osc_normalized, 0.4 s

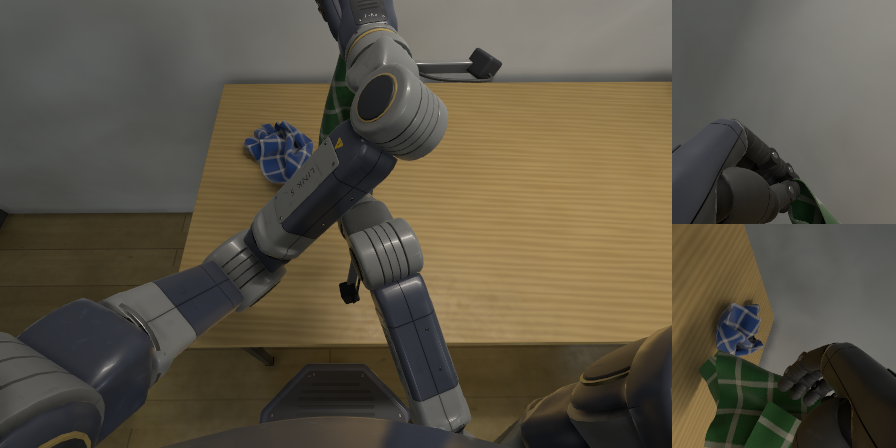R 448 -21 1011, 75 -35 -57, 42 91 0, 56, tips 15 12 124, 21 82 125, 4 82 126, -12 82 122, -28 84 109. L 565 -30 1233, 79 12 -61, -59 -16 -79, 0, tips 19 -49 123, 22 -58 128, 5 -41 121, -12 -47 121, -27 -48 109. Base. Head 0 60. Camera 99 0 1479, 50 0 -87, 0 -100 0

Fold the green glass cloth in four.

[0.064, -0.005, -0.006, 0.000, 0.000, 0.000, -0.17, 0.000, 0.000, 0.000, 0.000, 0.000, 0.000, 0.000, 0.000, 0.000, 0.000, 0.000, 0.000, 0.000, 0.000, 0.000, 0.000, 0.000, 0.000, 0.000, 0.000, 0.000, 1.00, 0.000, 0.000, 0.000, 0.000, 0.000, 0.000, 0.000, 0.000, 0.000, 0.000, 0.000, 0.000, 0.000, 0.000, 0.000, 0.000, 0.000, 0.000, 0.000, 0.000]
